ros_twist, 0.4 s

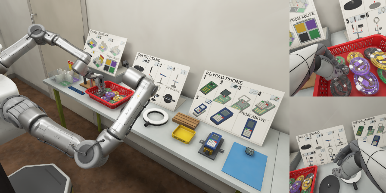R 533 -533 238, 31 64 -71, 90 -44 0, 16, tips 16 35 134, 26 67 135, 7 67 135, -11 43 71. L 614 -151 39, 6 -31 -95, -99 -17 0, 0, tips 17 -40 135, 20 -57 136, 7 -47 72, -11 -44 64. Base. Camera -169 -1055 705, 70 48 -52, 59 -80 5

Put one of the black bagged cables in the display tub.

right_twist: {linear: {x: 0.000, y: 0.000, z: 0.000}, angular: {x: 0.00, y: 0.00, z: 0.00}}
right_gripper: {position: 0.016}
right_thumb: {thumb_x: 0.000, thumb_y: 0.000, thumb_z: 0.000}
right_index: {index_x: 0.000, index_y: 0.000, index_z: 0.000}
right_middle: {middle_x: 0.000, middle_y: 0.000, middle_z: 0.000}
right_ring: {ring_x: 0.000, ring_y: 0.000, ring_z: 0.000}
left_twist: {linear: {x: 0.002, y: 0.084, z: 0.119}, angular: {x: 0.00, y: 0.00, z: 0.00}}
left_gripper: {position: 0.000}
left_thumb: {thumb_x: 0.000, thumb_y: 0.000, thumb_z: 0.000}
left_index: {index_x: 0.000, index_y: 0.000, index_z: 0.000}
left_middle: {middle_x: 0.000, middle_y: -0.003, middle_z: -0.007}
left_ring: {ring_x: 0.000, ring_y: -0.003, ring_z: -0.007}
cmd_vel: {linear: {x: 0.000, y: 0.000}, angular: {z: 0.000}}
